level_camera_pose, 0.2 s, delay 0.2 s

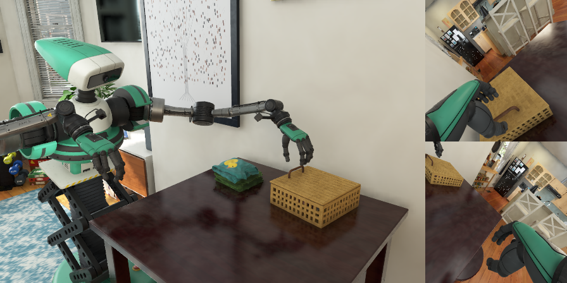R -298 385 863, 14 98 -9, 84 -17 -51, 36, tips 15 21 124, 23 72 126, 7 73 125, -10 40 66, -21 39 59. L 289 460 1135, 8 99 -12, -57 14 81, 57, tips 15 -11 125, 21 -83 126, 4 -83 125, -12 -83 122, -27 -86 109. Camera 1352, -1 32 95, 100 3 0
R426596466514598491584483449036t500500500i500500500m500500500r500500500l500500500 L572615534508599488443514581057t500500500i500500500m500500500r500500500l500500500

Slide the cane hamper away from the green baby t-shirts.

R426596466514598491584483449055t500489500i500511500m500511500l500500499 L570613533508599489443514581074t500510500i500490500m500490500r500489500l500491498
